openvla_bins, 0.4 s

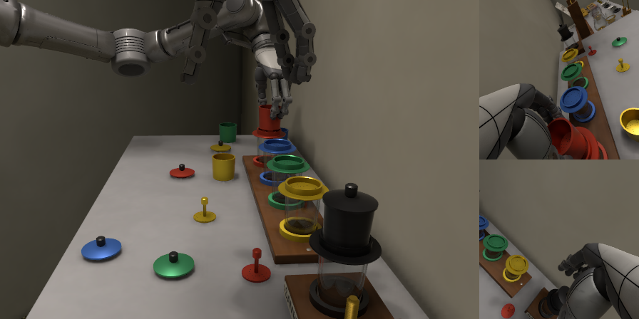R 3 -100 441, -2 95 32, 96 -8 28, 104, tips 9 -10 133, 25 112 135, 7 113 135, -11 113 131. L 72 -117 940, -2 95 32, -46 -29 84, 47, tips 13 -18 134, 26 -81 135, 6 -82 135, -11 -47 60. Camera 344, 2 -95 -32

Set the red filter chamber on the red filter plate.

128 128 128 128 128 128 255 128 128 128 128 128 128 128 128 128 128 128 128 128 137 132 128 128 128 80 128 128 128 128 128 128 128 128 128 128 128 128
